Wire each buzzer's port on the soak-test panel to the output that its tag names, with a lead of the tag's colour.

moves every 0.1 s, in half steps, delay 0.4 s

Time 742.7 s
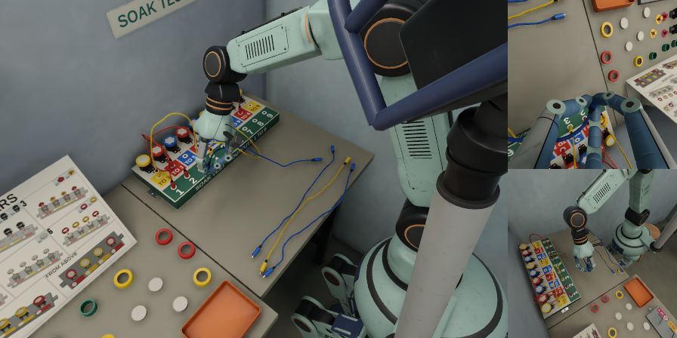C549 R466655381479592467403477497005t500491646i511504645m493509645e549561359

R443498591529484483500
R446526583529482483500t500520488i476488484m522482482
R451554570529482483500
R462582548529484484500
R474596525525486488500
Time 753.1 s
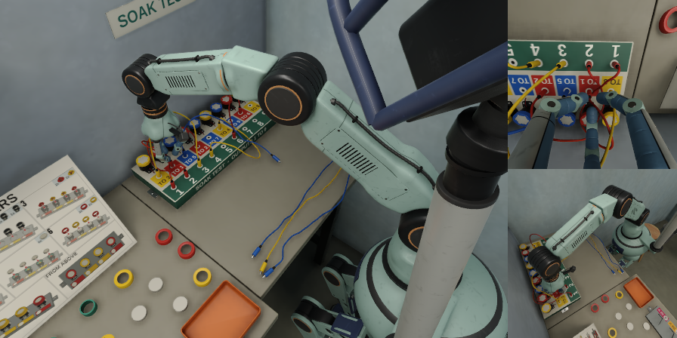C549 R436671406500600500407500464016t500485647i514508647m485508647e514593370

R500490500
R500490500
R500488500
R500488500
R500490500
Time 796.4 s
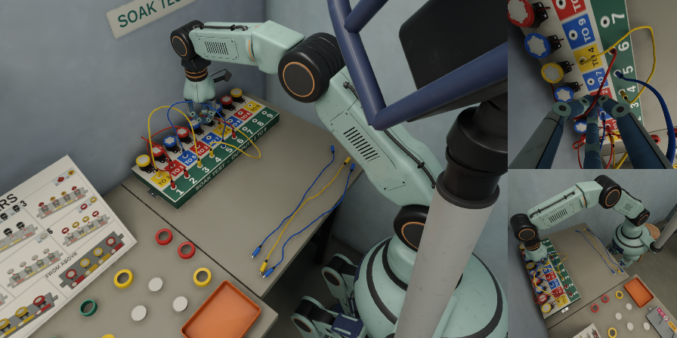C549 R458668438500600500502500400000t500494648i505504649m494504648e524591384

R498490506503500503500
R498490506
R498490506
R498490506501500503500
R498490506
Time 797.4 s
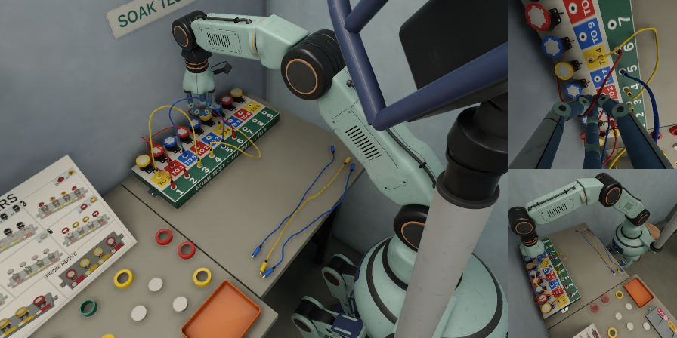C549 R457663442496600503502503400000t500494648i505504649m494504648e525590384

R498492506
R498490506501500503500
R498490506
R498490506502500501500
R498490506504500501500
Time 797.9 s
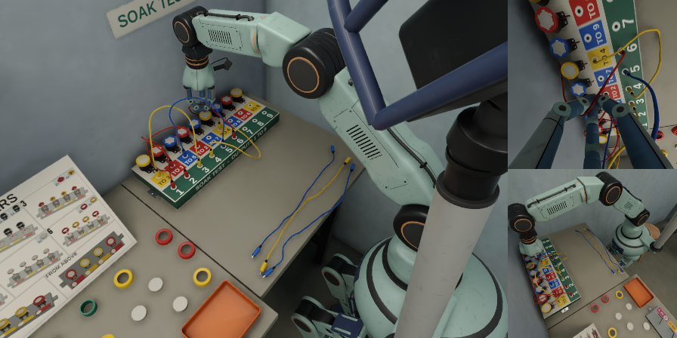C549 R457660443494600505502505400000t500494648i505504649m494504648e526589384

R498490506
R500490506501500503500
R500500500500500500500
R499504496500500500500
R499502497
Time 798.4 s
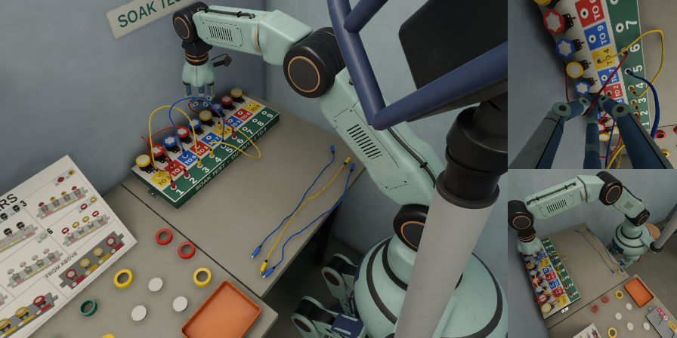C549 R456658445492599507502507400000t500494648i505504649m494504648e527588384

hold
hold
hold
hold
R501496503501500503500
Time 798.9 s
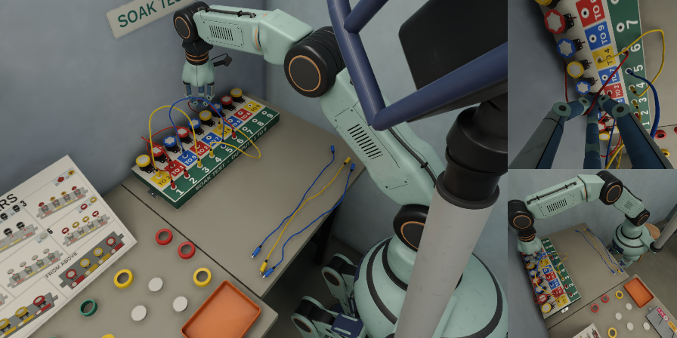C549 R456658445492599507502507400000t500495648i505504649m494504648e527588384

R500492506503502503500
R500490506
R500490506502504501500
R499490508501504503500
R499490508501504503500
R500490506502504501500
R498490506502504501500m518489488
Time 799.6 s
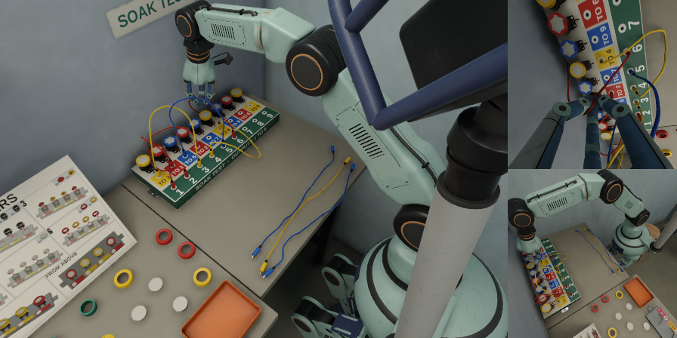C549 R456657446490599508500508400000t500495648i505504649m494504648e528587383

R497488508
R499490508503502503500
R499490508503504503500
R500488506
R499490508502502501500
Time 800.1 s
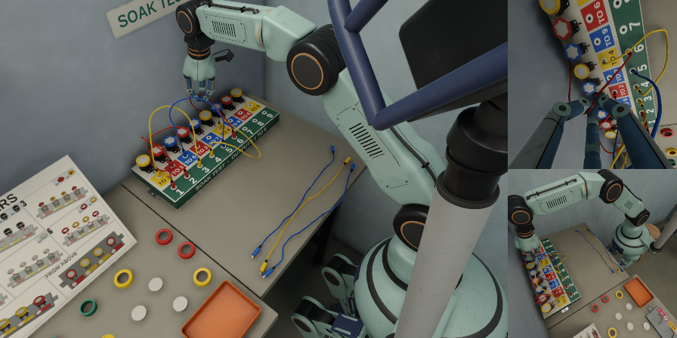C549 R456655448489599510496510401000t500495648i505504649m494504648e528587384

R499490508502504501500
R500488506501504503500
R498488506501504503500
R499488508504504501500
R499488508
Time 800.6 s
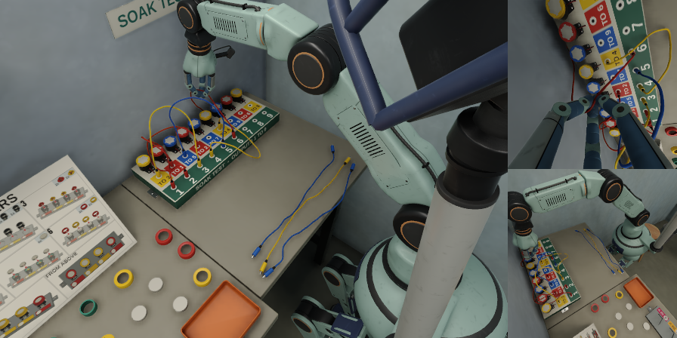C549 R456652450488599512493511401000t500495648i505504649m494504648e529587384

R499488508502502501500
R499488508501504503500
R499488508501504503500
R499486508504504501500
R499486510504504501500
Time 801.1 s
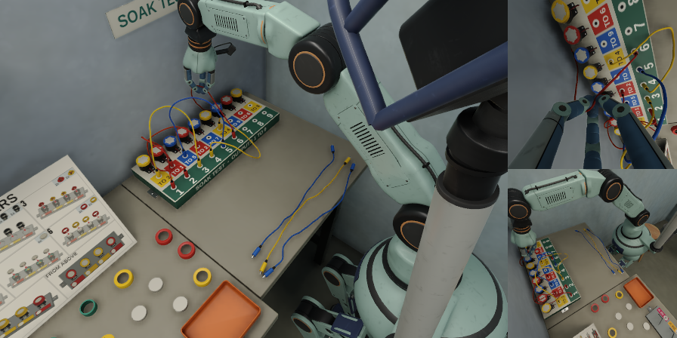C549 R456650452487598514490513401000t500495648i505505650m494504648e529586384

R500500500500500500500
R499504496500500500500
hold
hold
hold
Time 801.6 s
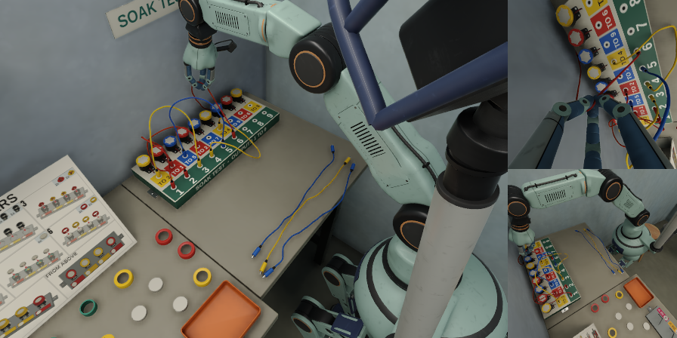C549 R457648454486598516486514402000t500495648i506505650m494504648e529586384

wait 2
R503496499500504500500
R504494499498510499500
R509494499496512499500
R511496499496514499500
R511494499496512499500
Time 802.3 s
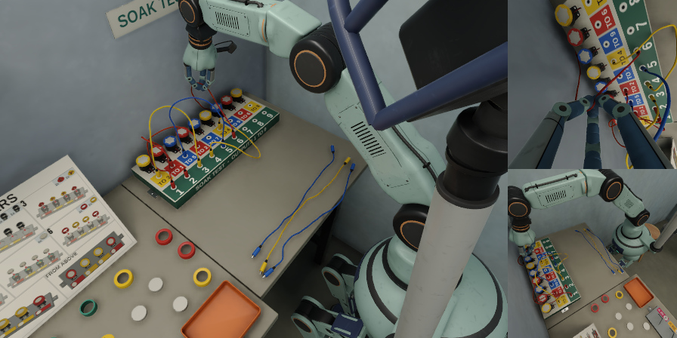C549 R457649454486598516486514402000t500496647i506505649m494504648e529586384

R511494499496512499500
R511496499496512499500
R511496499496512499500
R509496499496512499500
R509496499494512498500
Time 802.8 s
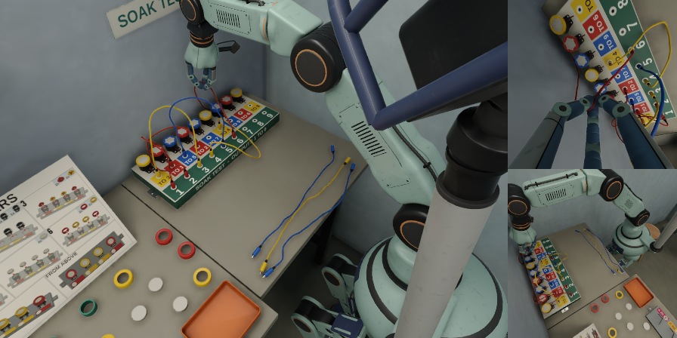C549 R459647453489598515475512404000t500496647i505505649m494504648e530586384

R511496499494512498500
R511496499496512499500
R511496499496514499500
R511496499496514499500
R510496501496512499500
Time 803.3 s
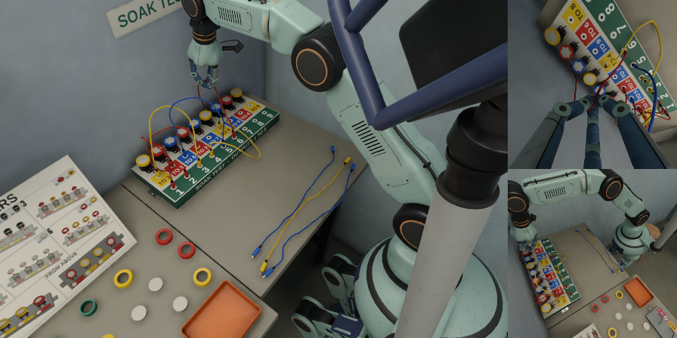C549 R462646453491599512464509407000t500496647i505505649m494504648e530586385

R511496499495512496500
R511496499495512496500
R511498499496512499500
R511496499496512499500
R511496499496512499500
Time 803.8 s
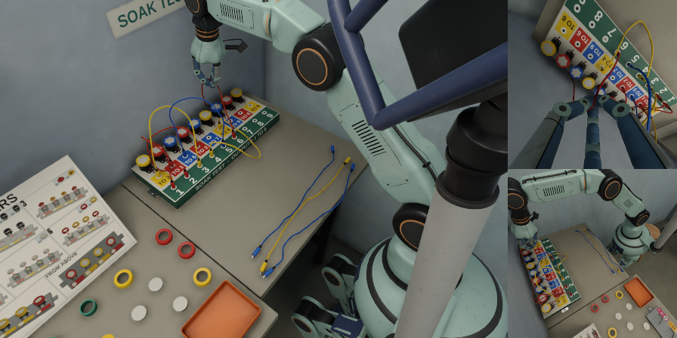C549 R465645453494599510453506412000t500496647i505505649m494504648e531586385

R511496499496512499500
R511496499496512499500
R511496499494512498500
R511496499494512498500
R510496501496512499500
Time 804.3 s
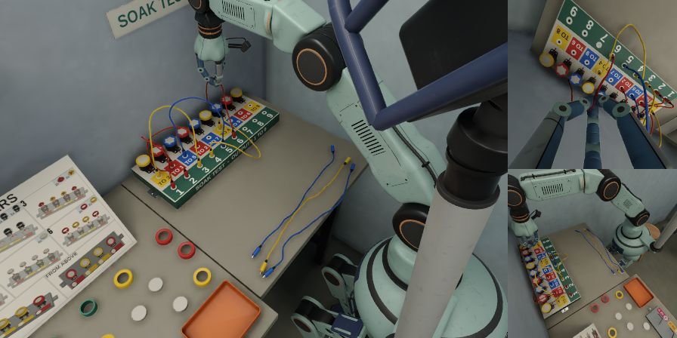C549 R468644453497600506443503418000t500496647i505505649m494504648e531587387

R511494499496512499500
R511494499496514499500
R511496499498516499500
R510496497498516499500
R510496495498518499500
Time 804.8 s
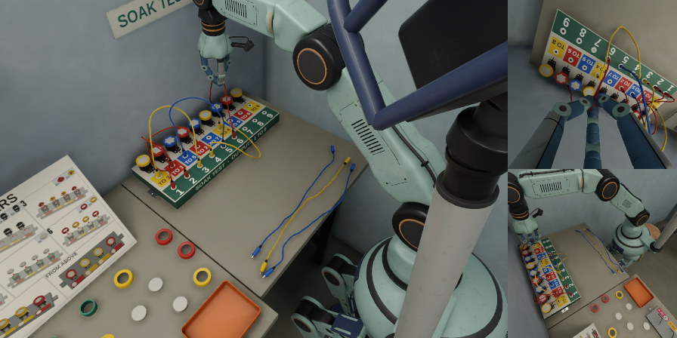C549 R471644452499600503434501425000t500496647i505505649m494504648e532587388

R510498495500520500500
R510498495500520500500
R512498496500520500500
R512498496500520500500
R510498495500520500500
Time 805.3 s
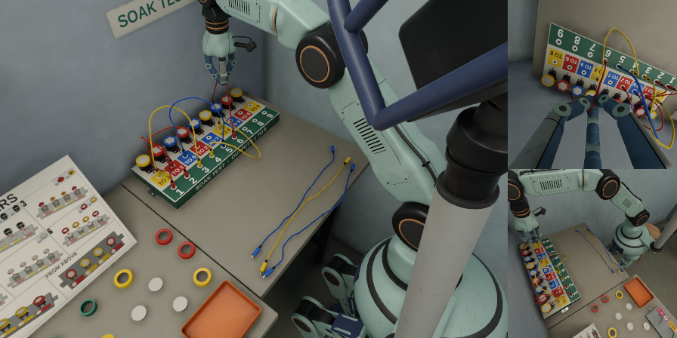C549 R473643452499600500424500435000t500496647i505505649m494504648e533586388

R510498495500520500500
R510498495498520499500
R512498496498520499500
R512498496500520500500
R511498493500520500500
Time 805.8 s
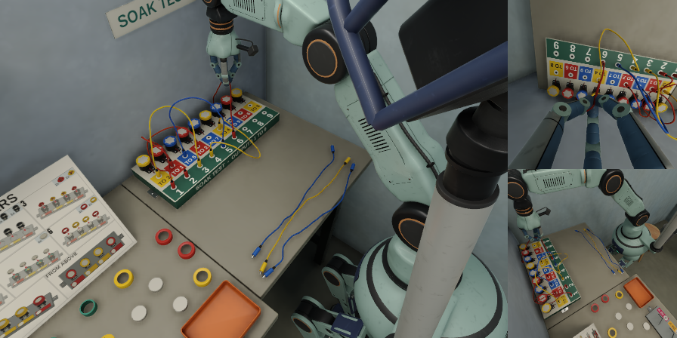C549 R476643450499600501413500451000t500496647i505505649m494504648e535582385

R510500495500520500500
R510500495500520500500
R510498495500518500500
R510498495500520500500
R510498495499520502500
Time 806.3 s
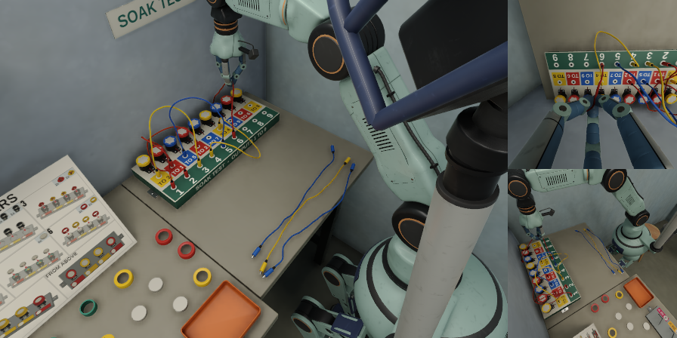C549 R479642449500600500405500469000t500496647i505505649m494504648e537579384

R510498495499520502500
R511498493500520500500
R511498493500520500500
R513496494500520500500
R513494494500520500500
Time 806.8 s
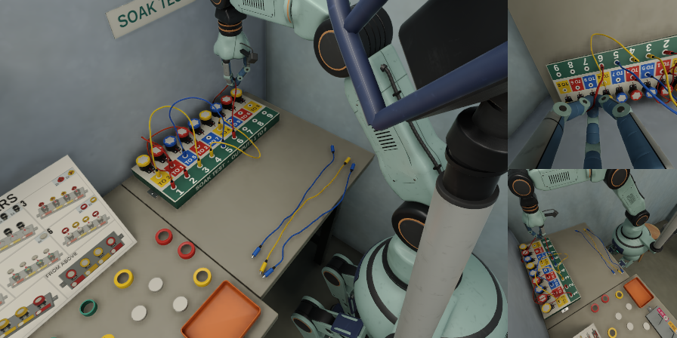C549 R482643448499600501401499487000t500496647i505505649m494505648e540576382

R498496499500494500500
hold
hold
hold
hold
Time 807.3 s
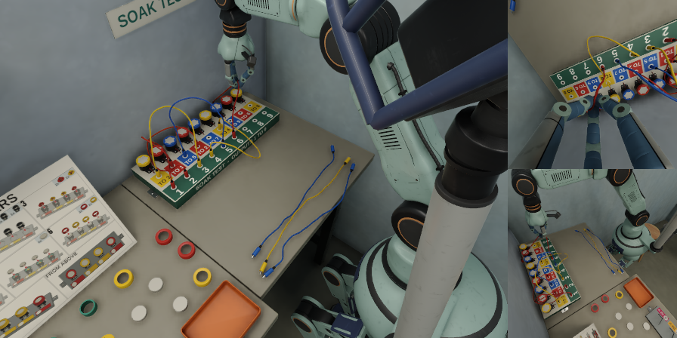C549 R484643447499600501400499506000t500496647i505505649m494506649e542574380

hold
R500496500504506508500
R499496502506512515500
R499498504508514520500
R496502507511516525500
R492506510512516527500
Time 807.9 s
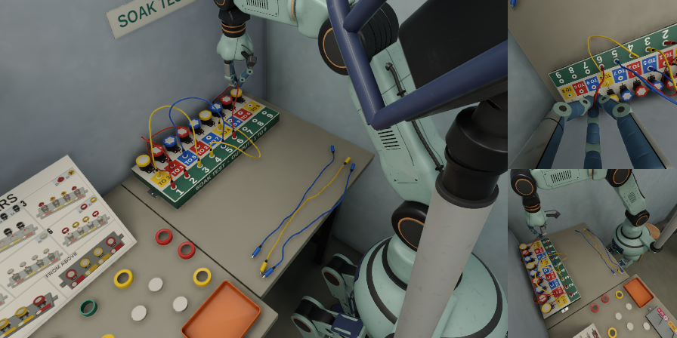C549 R484643447499600500400499500000t500496647i505505649m494505649e541575381

R487508513514518528500
R486510516512518527500
R483510518511518529500
R483512518511518529500
R484512516512516527500
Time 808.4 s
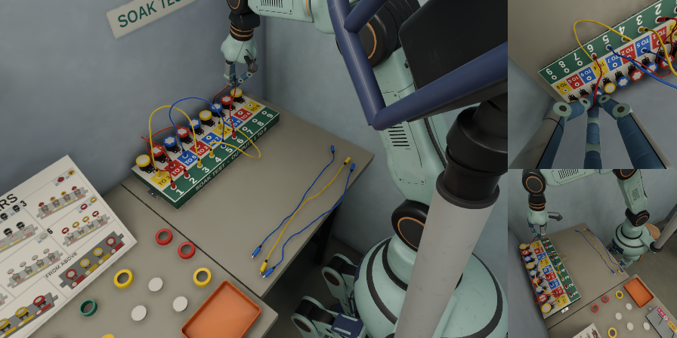C549 R482643449481598510403480513000t500496647i505505649m494505649e547568375

R483512518512516527500
R483512518512518527500
R484510516512518527500
R485510514512518527500
R488508511512516527500
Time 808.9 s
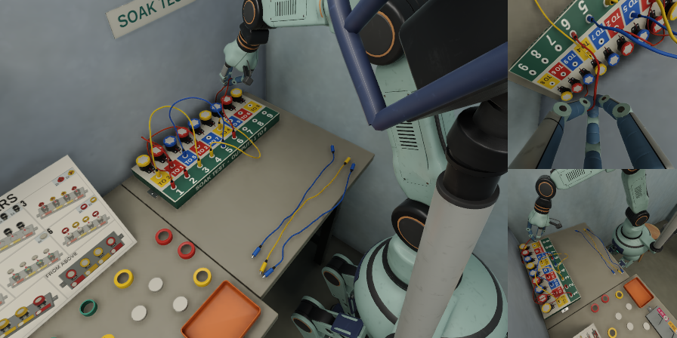C549 R477646454459588525415454525000t500496647i505505649m494505649e552564371

R491506508511516525500
R496504505507514522500
R497504503507510517500
R499502504506508513500
hold
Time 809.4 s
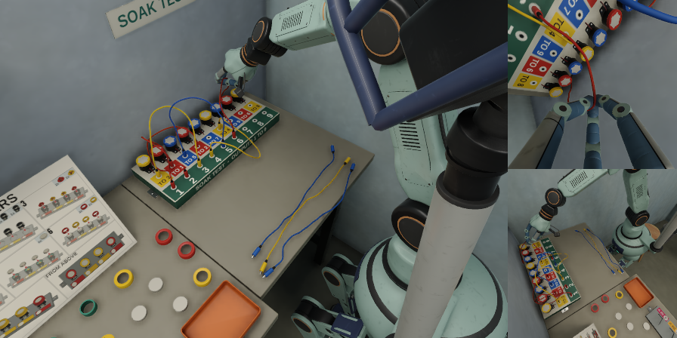C549 R472649459444572542435431531000t500496647i505505649m494505649e553563370

hold
hold
hold
R497498501
R497494503
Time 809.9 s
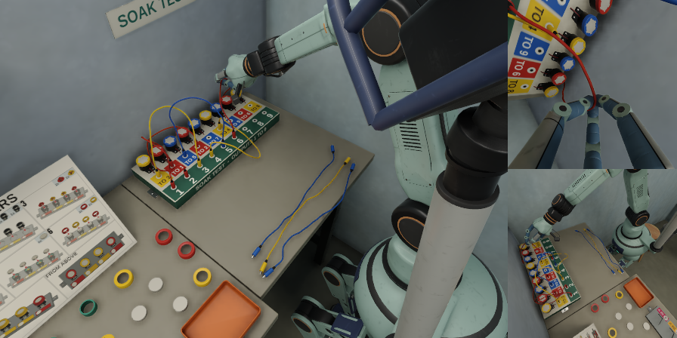C549 R472649460440562551447422532000t500496647i505505649m494505649e553563369

R496492505
R498492506
R496492505
R496490505
R496490507
R496490507
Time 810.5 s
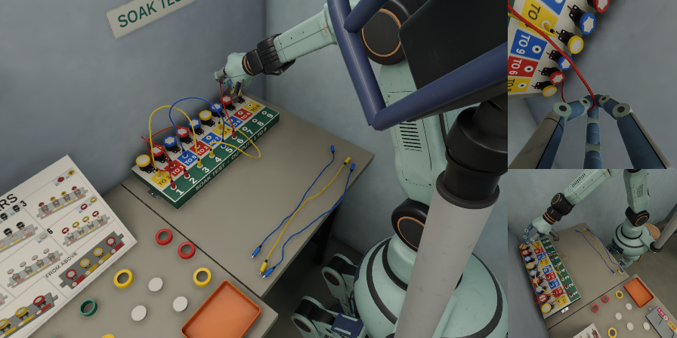C549 R471648461440561551447421532000t500496647i505505649m494505649e553563369

R496490507
R496488505
R500500500
R503502499
hold
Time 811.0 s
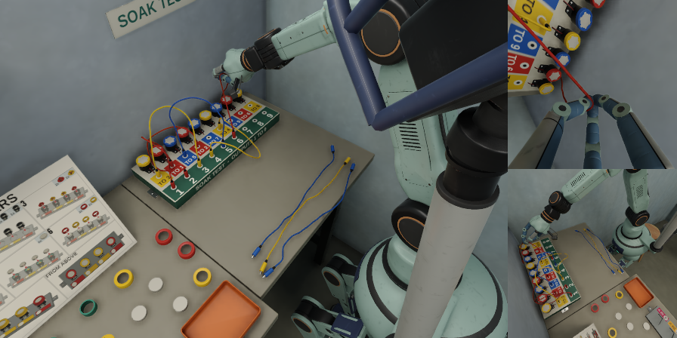C549 R470646462440562551447421532000t500495648i506504649m494504648e553563369

hold
R500500500
hold
Rm510494493
Rm497502500
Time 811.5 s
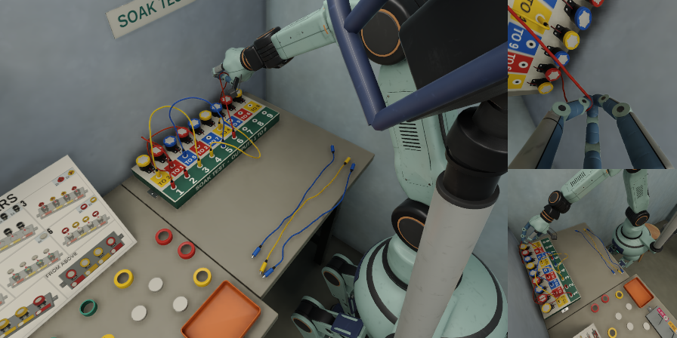C549 R470646462440561551447421532000t500494648i506504649m494504648e552563369

hold
Rm497502500
Rm497501500
Rm497501500
Rm497501500
Rm497502500
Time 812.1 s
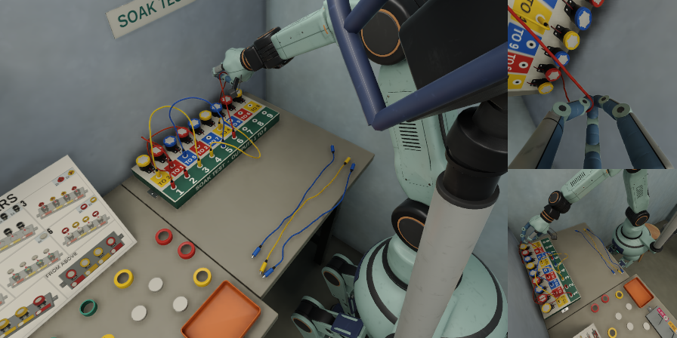C549 R470646462440561551447421532000t500496647i504505649m491506649e552563369

Rm497502500
Rm497502500
Rm497501500
Rm497501500
Rm497501500
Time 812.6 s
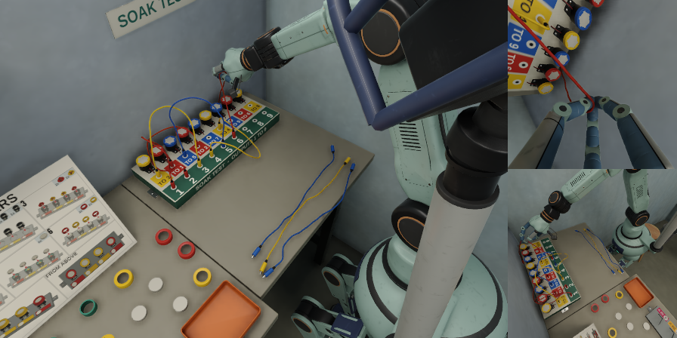C549 R470646462440561551447421532001t500497647i503506649m487508649e552563369

Rm497501500
R499496502m497502499
R499494504m497502499
R498492506m497502499
R496490507m497501499
R496490507m497501499
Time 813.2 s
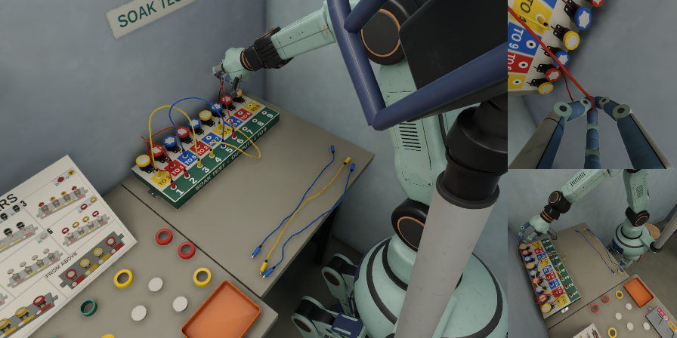C549 R470646462440561551447421532005t500497647i503507649m482510649e552563369

R496490505t500513493
R496490505
R496490505
R496490507
R497488508
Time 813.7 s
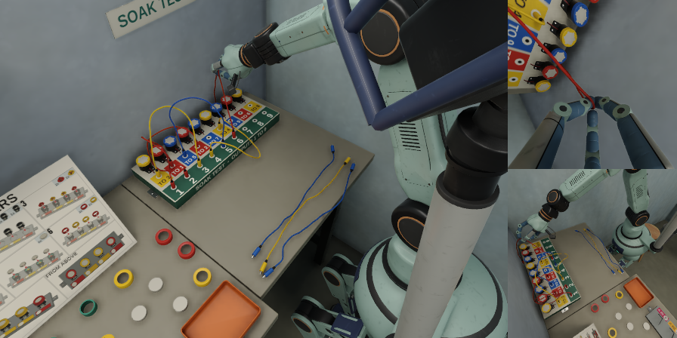C549 R469644463440561551447421532007t500497647i503507649m479512647e552563370

R497488508
R496488507
R496490505
R496490505
R496488507
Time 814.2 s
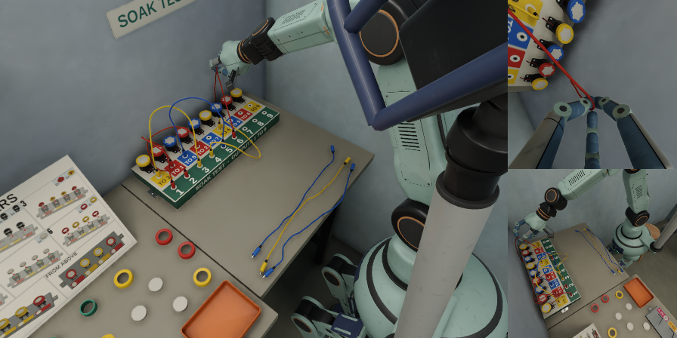C549 R468642465440562551447422532008t500497647i503506649m477513647e552563370

R496488507
R496488507
R496488507
R497488508
R498488506
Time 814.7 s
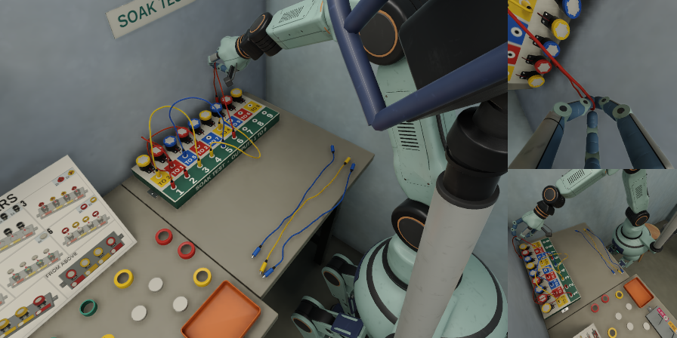C549 R467639466440561551447421532008t500497647i503506649m477513647e552564371

R496490505
R496490507
R496488507
R496488507
R496488507
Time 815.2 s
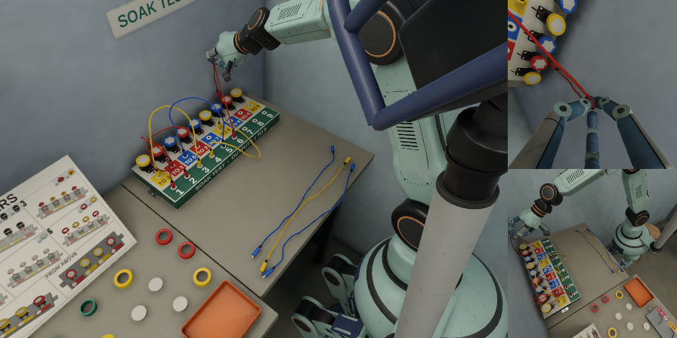C549 R466637468440561551447421532008t500497647i503506649m477513647e552564371

R496488507
R496488507
R497488508
R497488508
R496488507
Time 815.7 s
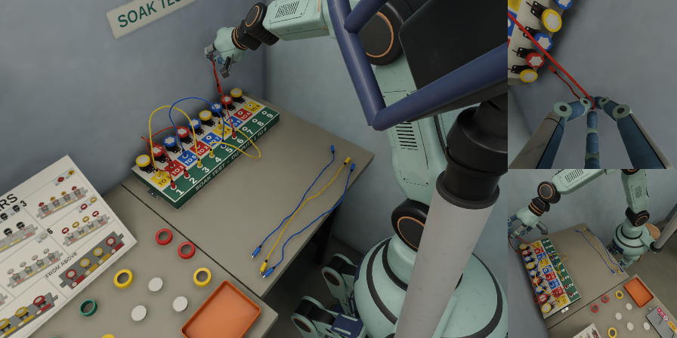C549 R465635469440562551447422532008t500497647i503506649m477513647e551565372

R496490505
hold
hold
hold
hold
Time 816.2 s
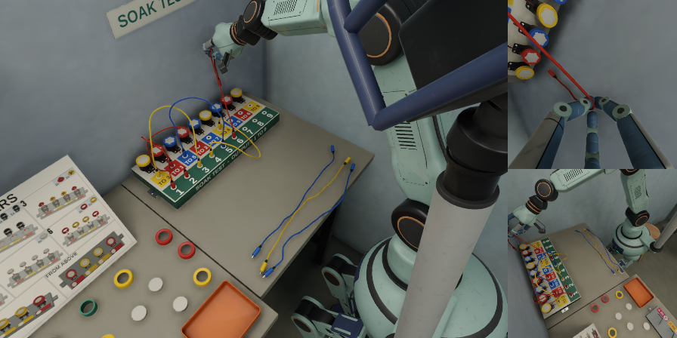C549 R464633471440562551447422532008t500496647i502506649m477513647e551565372

hold
hold
hold
hold
hold
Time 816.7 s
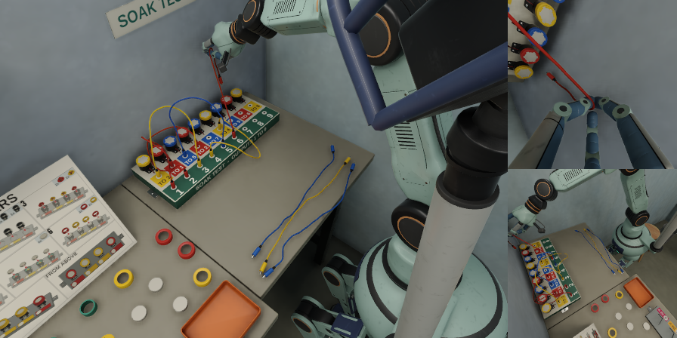C549 R464632471440562551447422532008t500496647i502506649m477513647e551565373

R504496499496500499500t500501500i498494498m505497500
R508494494494500498500
R517494489493502496500m505497500
R523496483489504494500t500503498m505497499
R530494474486506491500m505497499
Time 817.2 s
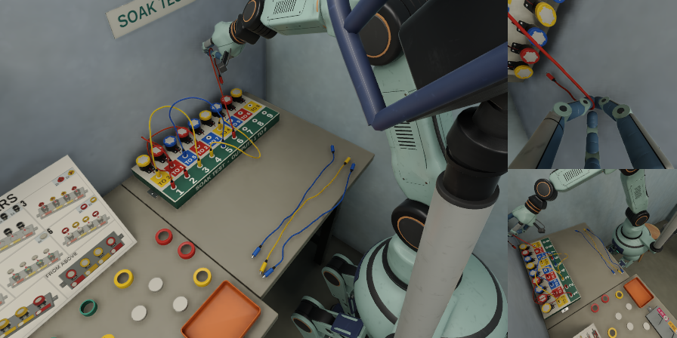C549 R464632471440562551447422532008t500496647i502506649m477513647e551565373

R538492469481508487500m505497500
R545492462477510486500m504498500
R550492460475512485500m504498500
R553492457472514482500m505497500
R551492456472516484500m505497500
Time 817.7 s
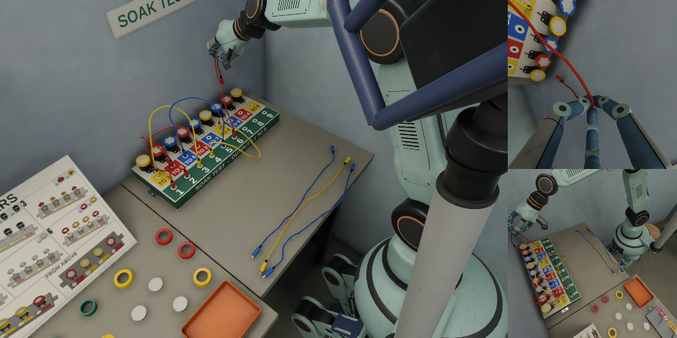C549 R469631467444568547445427540004t500494648i504505649m484509647e553563370

R547496457473520486500m506497499
R543498455475522487500m506497499
R537500454476524490500t500506497i493494495m506497497
R531504452477528492500t500511495i487490492m511494494
R529508453477530492500t500515492i482488488m516492490
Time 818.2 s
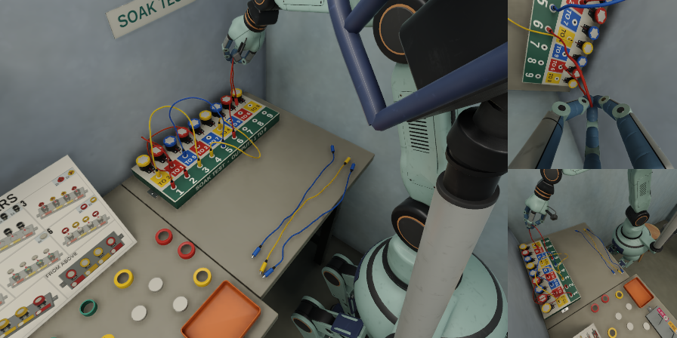C549 R482629456459584535442447562001t500494648i504505649m488506648e558559364

R526508454479532493500i482488487
R524510453480534495500
R523510453482534496500
R520512454482532496500
R517512457485534495500
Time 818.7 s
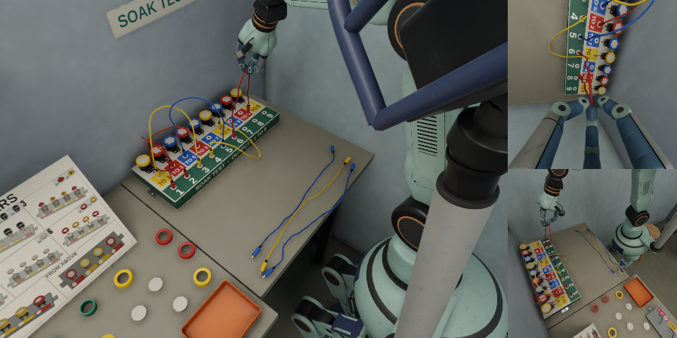C549 R493630443474594524457467584000t500494648i503504649m489505648e561557359

R511512457485534495500
R503514454486536497500
R497516459489536496500
R491516459489536496500
R486518459491536497500
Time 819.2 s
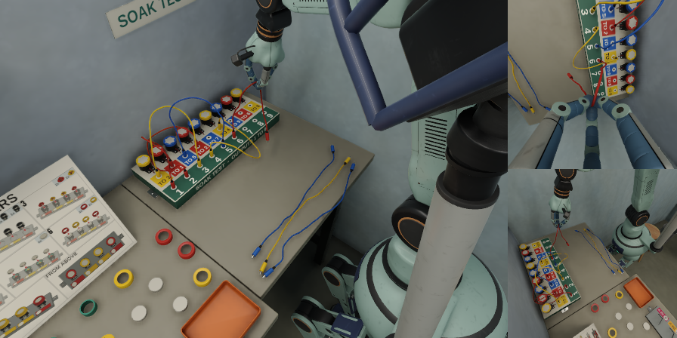C549 R499633430485598515485483597000t500494648i503504649m489505648e563555354

R484518461491536497500
R483518458491538497500
R485518459491538497500
R484518461493538496500
R484520461493538496500
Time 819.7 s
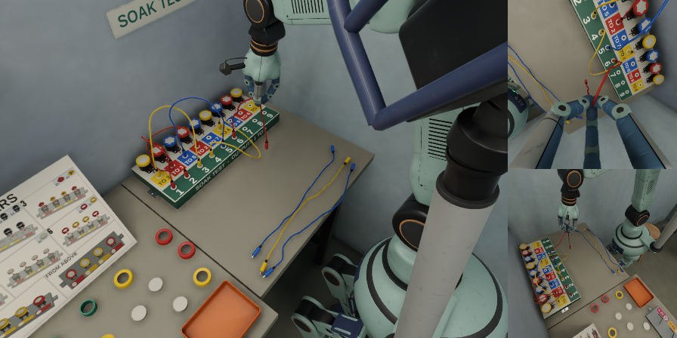C549 R498637418492599508519493598000t500494648i503504649m489505648e564554353

R479524461492538497500
R479524463494536500500
R476526464496538501500
R474530466496538499500
R471534467498538499500
